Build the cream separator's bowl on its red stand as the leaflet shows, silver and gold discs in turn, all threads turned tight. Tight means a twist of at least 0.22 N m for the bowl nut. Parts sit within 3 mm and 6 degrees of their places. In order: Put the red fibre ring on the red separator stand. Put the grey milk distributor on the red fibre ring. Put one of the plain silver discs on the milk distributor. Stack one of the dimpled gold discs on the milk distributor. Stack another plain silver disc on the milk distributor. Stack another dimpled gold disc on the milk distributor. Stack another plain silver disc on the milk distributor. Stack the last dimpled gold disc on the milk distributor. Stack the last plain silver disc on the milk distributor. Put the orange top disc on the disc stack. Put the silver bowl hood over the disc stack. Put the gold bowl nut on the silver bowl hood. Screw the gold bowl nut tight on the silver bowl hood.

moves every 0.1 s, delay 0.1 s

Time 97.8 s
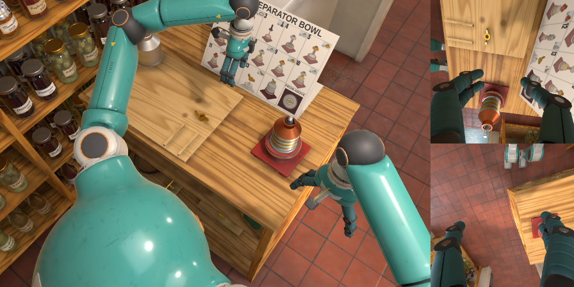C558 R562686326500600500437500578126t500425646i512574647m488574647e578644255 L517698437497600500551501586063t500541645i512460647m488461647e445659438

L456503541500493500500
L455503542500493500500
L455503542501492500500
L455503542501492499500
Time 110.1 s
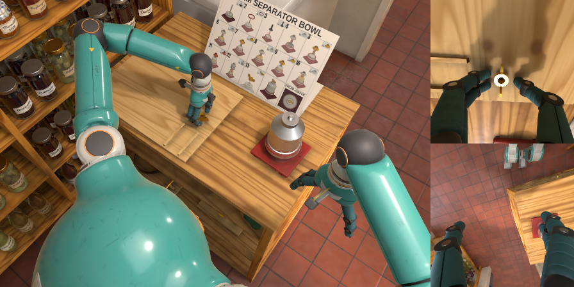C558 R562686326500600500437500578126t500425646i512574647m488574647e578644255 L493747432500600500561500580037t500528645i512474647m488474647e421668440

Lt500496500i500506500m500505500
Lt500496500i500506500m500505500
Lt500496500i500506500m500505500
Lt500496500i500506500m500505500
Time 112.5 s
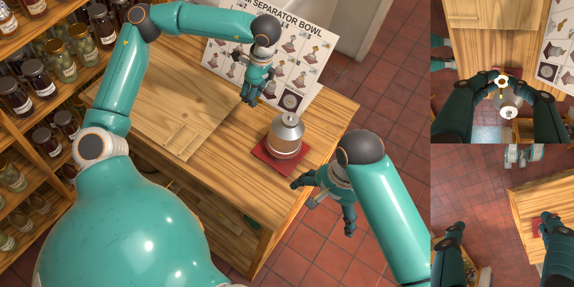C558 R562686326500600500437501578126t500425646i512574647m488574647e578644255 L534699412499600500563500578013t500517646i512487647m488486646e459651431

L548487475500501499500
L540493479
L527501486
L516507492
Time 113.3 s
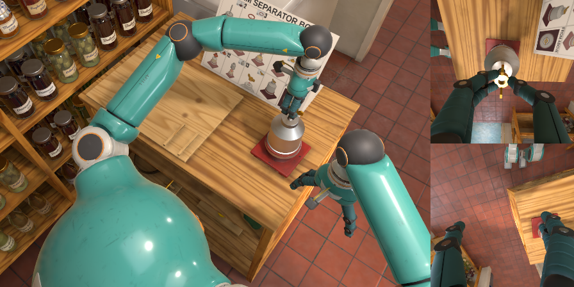C558 R562686326500600500437500578126t500425646i512574647m488574647e578644255 L557696400500600500563500577013t500517646i512487647m488486646e485651416

hold
L499506500500500501500
L498511500499500502500
L498513500499500502500
L499510500500501501500
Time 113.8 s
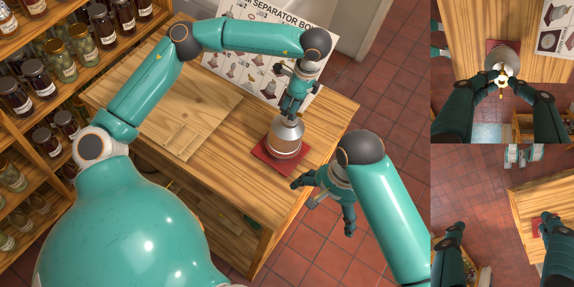C558 R562686326500600500437500578126t500425646i512574647m488574647e578644255 L557699400499600500563501577013t500517646i512487647m488486646e485652417

L500506500500509500500
L500502500500520500500
L500500500500534500500
L500500500500546500500
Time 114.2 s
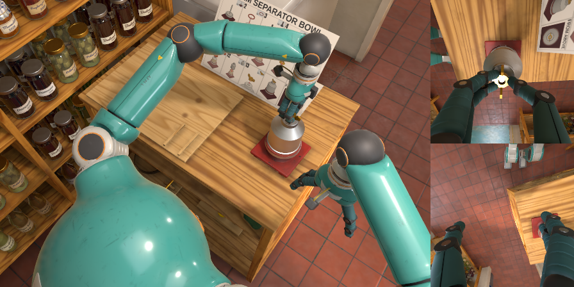C558 R562686326500600500437500578126t500425646i512574647m488574647e578644255 L557702400498600500574502567013t500517646i512487647m488486646e485654417

L501500500500553500500e501503500
L501500500500556500500
L500500499500556499500
L500500499500556499500
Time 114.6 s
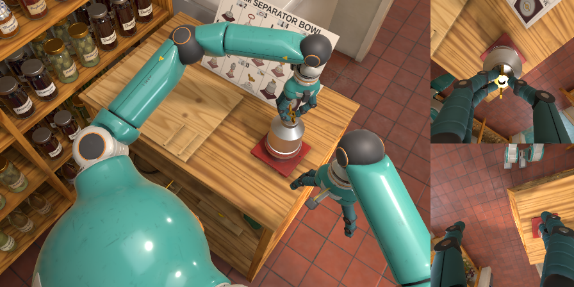C558 R562686326500600500437500578126t500425646i512574647m488574647e578644255 L557702400498600502600502500013t500517646i512487647m488486646e486655417

L500500500500556500500
L500499499500556500500
L500499499500549500500
L500499499500540500500
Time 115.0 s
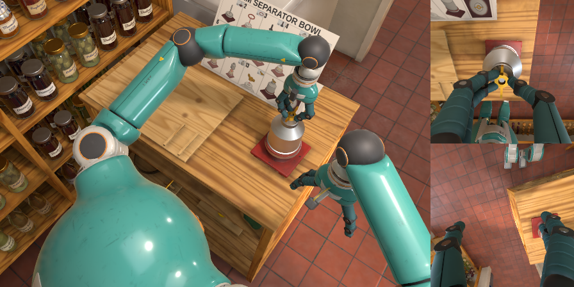C558 R562686326500600500437500578126t500425646i512574647m488574647e578644255 L557702400500600503568502426013t500517646i512487647m488486646e486658419

L500499499500523500500
hold
hold
hold
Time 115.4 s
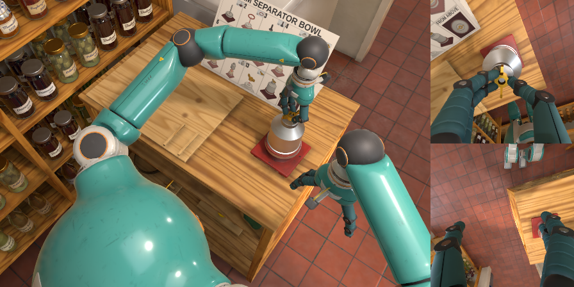C558 R562686326500600500437500578126t500425646i512574647m488574647e578644255 L557702400500600503536502407013t500517646i512487647m488486646e486660419

Lt500492497i500507498m500506498
L500499500500501500500t500501500i500501500m500501500
Lt500502500i500499500m500499500
Lt500503500i500498500m500497500
Lt500503499i500496499m500496499
Lt500507499i500490499m500492499
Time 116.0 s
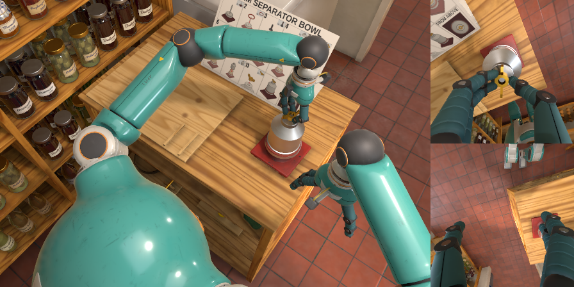C558 R562686326500600500437500578126t500425646i512574647m488574647e578644255 L557702400501600503535502406018t500519646i512485648m488484647e486659419

Lt500514500i500481499m500483500
Li500484499
Li500490500m500490500
hold
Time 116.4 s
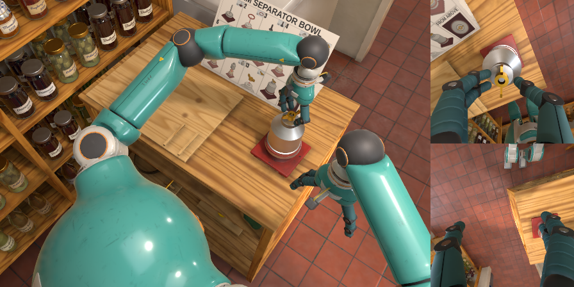C558 R562686326500600500437500578126t500425646i512574647m488574647e578644255 L557702400501600503535502406043t500531646i512470647m488471647e486659419

Lm500499500
hold
L497499501499499500500
L492495503498497500500
L487494505498496500500e488494508
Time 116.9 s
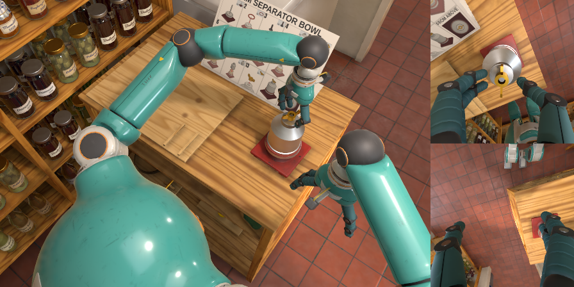C558 R562686326500600500437500578126t500425646i512574647m488574647e578644255 L556701400500600502536502407050t500534646i512467647m488467647e486659420

L484496505499494500500
L482499506499492501500
L482500511500490501500
L485500516500489500500
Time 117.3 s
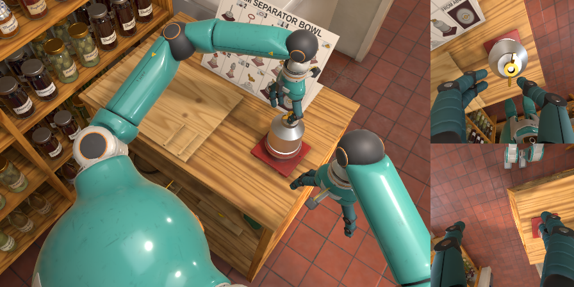C558 R562686326500600500437500578126t500425646i512574647m488574647e578644255 L550700402500600500544500410050t500534646i512467647m488467647e480658424

L492500520500489500500
L500501520500489500500
L509501517500489500500t500497499
L515501511500489500500
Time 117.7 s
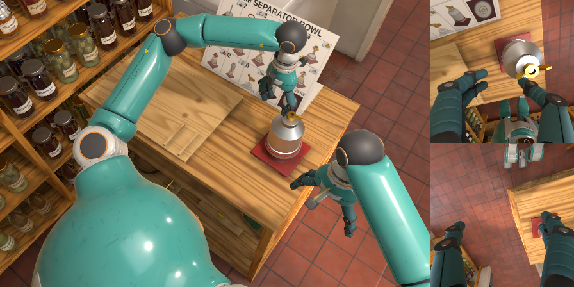C558 R562686326500600500437500578126t500425646i512574647m488574647e578644255 L546700409500600500558500418052t500536646i512467647m488467647e475658427

L519500503500489500500
L519500494500489500500t500499500
L517500485500489500500
L511501479501489500500t500502501
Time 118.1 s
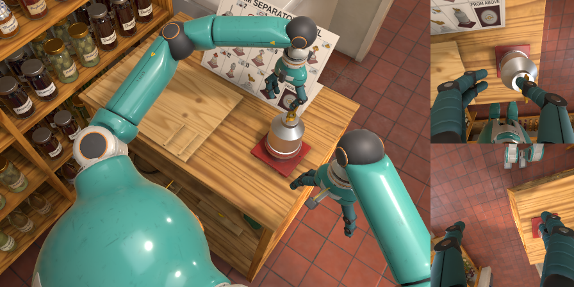C558 R562686326500600500437500578126t500425646i512574647m488574647e578644255 L553700411500600500570500429048t500531645i512467647m488467647e481658423

L503501476501489500500t500503501
L494500476500489500500t500504501
L486500478500489500500t500504501
L480500485500489500500
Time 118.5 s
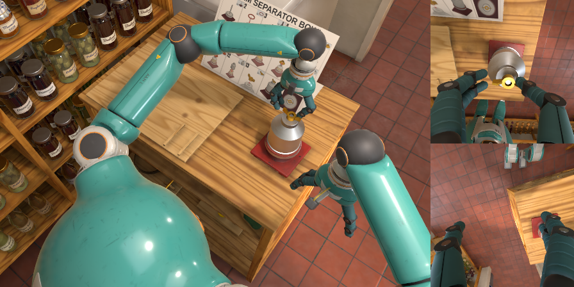C558 R562686326500600500437500578126t500425646i512574647m488574647e578644255 L555700402500600500581500442049t500533645i512467647m488467647e484657421

L476500493499489500500t500502500
L477500502499489500500
L480500510500489501500t500499500e481496511
L487500515500490501500t500497500e484496508
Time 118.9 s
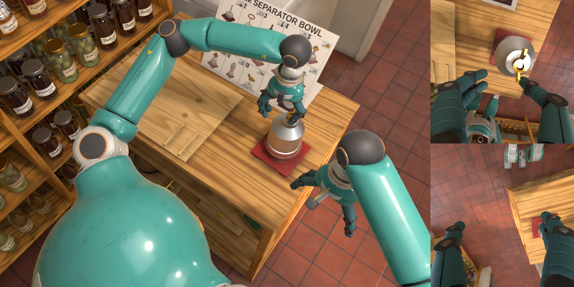C558 R562686326500600500437500578126t500425646i512574647m488574647e578644255 L546700398501600500590499456054t500538646i512467647m488467647e477656425

L495500519500490500500t500496499
L504501519500489500500t500495499
L512500516500488500500
L518501509500489500500t500497500
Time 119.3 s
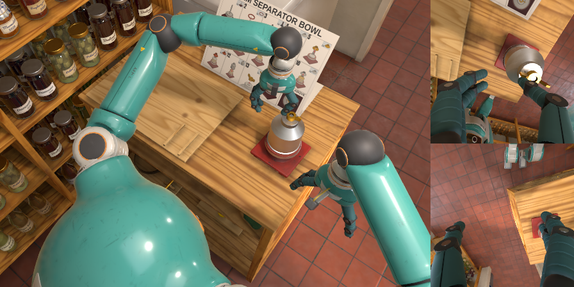C558 R562686326500600500437500578126t500425646i512574647m488574647e578644255 L543700405500600500596500471051t500535645i512467647m488467647e472655427

L521501500500489500500
L520501491500489500500t500501500
L518500483500489500500t500503500
L512500478500489500500t500504500
